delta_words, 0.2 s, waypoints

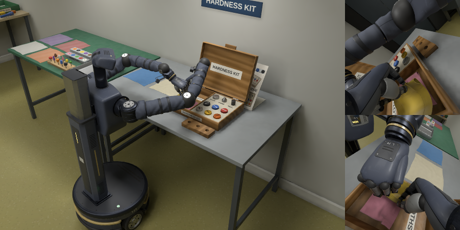R 108 1034 1849, 3 95 -31, -75 23 63, 0, tips 16 38 125, 16 53 126, 7 45 63, -10 43 56, -22 42 51. L 63 1034 1796, 30 95 2, -75 22 63, 0, tips 13 -39 125, 16 -53 126, 6 -45 63, -10 -43 56, -22 -42 51. Base. Camera 1123, -1 55 84, 100 1 0

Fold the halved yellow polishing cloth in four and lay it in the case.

R right 6 down 3 near 4 tipright 1t503530486i506472486m500500500r500500500l501500500 L right 5 down 4 near 4 tipright 1t505472487i506529486m500500500r500500500l500500500 B500500500
